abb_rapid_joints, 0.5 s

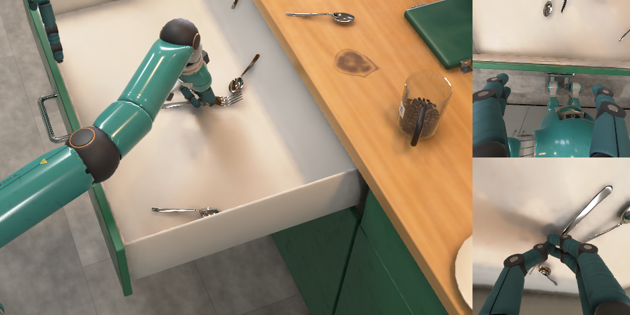R joints 139 22 -87 40 -80 76 111, 715 73 24, 21 15 -97, -45 89 4, 0, tips 0 -2 143, 12 2 144, -12 3 145. L joints 164 69 -78 99 -52 110 -17, 445 138 262, 0 0 -100, 0 -100 0, 126, tips 0 75 145, 12 -74 147, -12 -74 147. Torso joints 183. Camera 352 -956 1232, 25 56 -79, 93 -38 2
T_ROB_R: MoveAbsJ [139.2,22.4,-87.4,39.7,-79.6,76.1,110.6], vmax, fine, tool0;
T_ROB_R: g_MoveTo 0.0;
T_ROB_R: Set_thumb [0.0,-1.9,143.0];
T_ROB_R: Set_index [11.5,1.9,144.2];
T_ROB_R: Set_middle [-11.5,3.1,145.2];
T_ROB_L: MoveAbsJ [164.1,69.0,-78.3,99.5,-52.3,110.3,-16.9], vmax, fine, tool0;
T_ROB_L: g_MoveTo 126.1;
T_ROB_L: Set_thumb [0.0,75.1,145.4];
T_ROB_L: Set_index [11.5,-74.0,146.6];
T_ROB_L: Set_middle [-11.5,-74.0,146.5];
Set_torso [182.8];

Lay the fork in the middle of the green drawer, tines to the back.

T_ROB_R: MoveAbsJ [139.6,22.1,-87.2,38.7,-79.4,76.6,110.0], vmax, fine, tool0;
T_ROB_R: g_MoveTo 21.1;
T_ROB_R: Set_thumb [0.0,-19.5,145.4];
T_ROB_R: Set_index [11.5,18.1,146.2];
T_ROB_R: Set_middle [-11.5,18.5,146.5];
